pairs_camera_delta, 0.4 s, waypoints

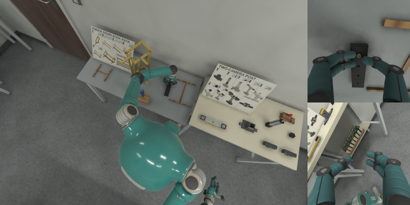R 444 563 1100, 56 -36 75, 24 93 27, 34, tips 0 -26 145, 12 25 146, -12 25 146. L 145 -174 1415, -2 35 94, 95 29 -9, 12, tips 0 16 130, 12 -14 131, -12 -14 130. Base. Camera 1295, 1 -33 -94

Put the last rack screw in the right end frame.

R: position x=+0 y=+0 z=+0 grip=+1 thumb thumb_x=+0 thumb_y=+0 thumb_z=+0 index index_x=+0 index_y=+0 index_z=+0 middle middle_x=+0 middle_y=-1 middle_z=+0 | L: position x=-1 y=-1 z=+0 grip=-10 thumb thumb_x=+0 thumb_y=-6 thumb_z=-1 index index_x=+0 index_y=+5 index_z=-1 middle middle_x=+0 middle_y=+5 middle_z=+0 | base forward=+0 left=+0 turn_left=+0.0
